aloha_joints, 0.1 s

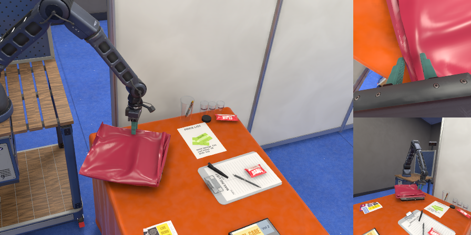R joints -64 41 7 106 -28 37 30, 428 549 811, 18 -9 -98, 87 -46 20, 35. Camera 1834 125 2087, -71 32 -63, 37 93 7
[-1.109, 0.723, 0.126, 1.858, -0.490, 0.642, 0.524, 0.32]

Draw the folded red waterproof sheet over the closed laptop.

[-1.104, 0.677, 0.145, 1.855, -0.470, 0.692, 0.507, 0.48]
